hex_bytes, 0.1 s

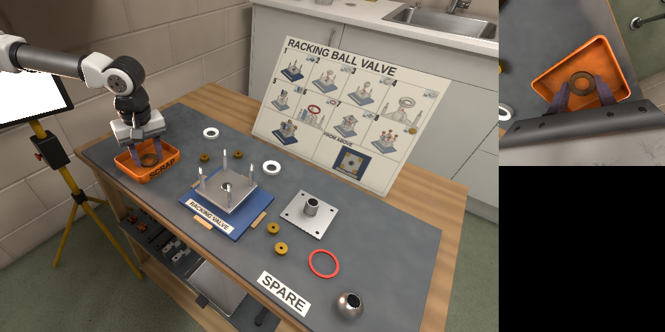R -244 472 518, 0 100 0, -84 0 -55, 46. Camera 504, 3 69 73, 100 -5 0

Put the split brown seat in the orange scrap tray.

800800800800800800710
